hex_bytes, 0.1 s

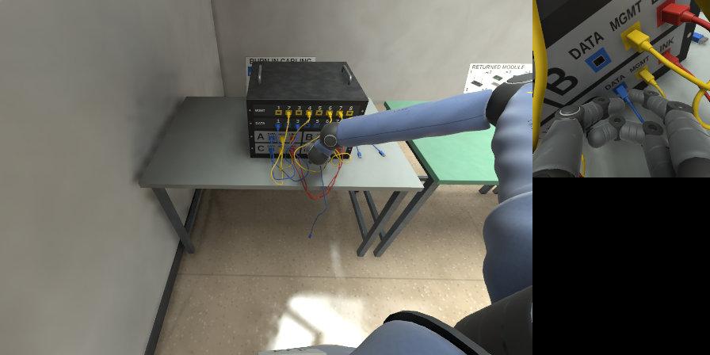R 235 709 832, 18 62 76, 76 40 -51, 0, tips 0 -6 166, 15 19 174, -15 -25 119. Base. Head -14 46. Camera 1572, 0 72 69, 100 0 0

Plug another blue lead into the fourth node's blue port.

7F48327DA800800800FFF800800800800800800800800800800800800800800
